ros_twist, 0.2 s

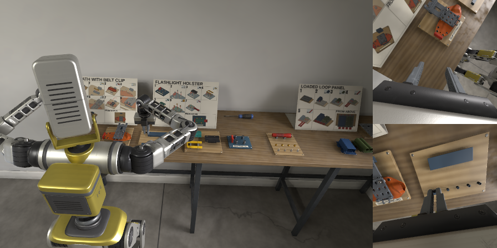R 453 -157 77, 3 0 -100, 3 -100 0, 8. L 418 234 145, 16 -39 -91, -93 -36 0, 54. Base. Camera -570 -392 916, 80 0 -60, 3 -100 4

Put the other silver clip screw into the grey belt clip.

right_twist: {linear: {x: 0.048, y: 0.230, z: 0.007}, angular: {x: 0.00, y: 0.00, z: 0.00}}
right_gripper: {position: 0.007}
left_twist: {linear: {x: 0.000, y: 0.000, z: 0.000}, angular: {x: 0.00, y: 0.00, z: 0.00}}
left_gripper: {position: 0.054}
cmd_vel: {linear: {x: 0.000, y: 0.000}, angular: {z: 0.00}}
